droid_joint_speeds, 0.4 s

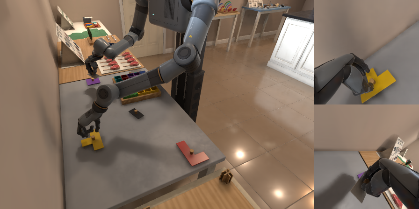R joints -4 26 -28 107 -16 -98 100, 447 -312 123, 0 -2 -100, 31 -95 2, 5, tips 16 35 122, 24 57 124, 6 57 124, -13 42 57. L joints 40 30 -66 66 24 -37 51, 658 116 62, 0 -1 -100, -97 22 0, 31, tips 17 -23 123, 26 -71 125, 6 -71 125, -13 -40 67. Torso joints 888. Base. Camera 801 772 674, -50 -62 -61, -77 63 0

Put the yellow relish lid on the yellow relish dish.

[-0.56, 0.34, -0.55, 0.64, -0.38, 0.41, -0.24, 1.00, 0.000, 0.000, 0.000, 0.000, 0.000, 0.000, 0.000, 0.000, 0.000, 0.000, 0.000, 0.000, 0.00, 0.00, 0.00, 0.00, 0.00, 0.00, 0.00, 0.67, 0.000, 0.000, 0.000, 0.000, 0.000, 0.000, 0.000, 0.000, 0.000, 0.000, 0.000, 0.000, -0.001, 0.000, 0.000, 0.000]
